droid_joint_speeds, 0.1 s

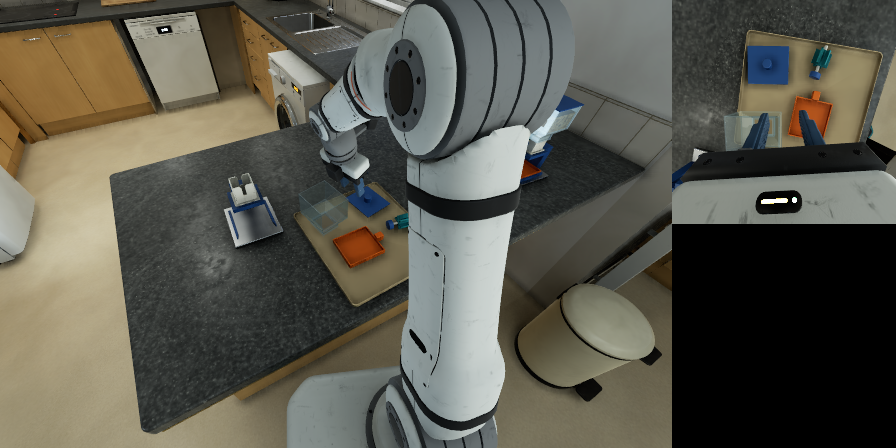R joints -12 16 111 -22 47 77, 560 39 1079, 20 -24 -95, -78 -62 0, 43. Torso joints 539. Camera 2 141 1568, 66 -7 -74, -11 -99 0

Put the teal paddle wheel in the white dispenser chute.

[0.37, 0.19, 0.09, -0.06, -0.06, 0.69, 0.61, 0.000]
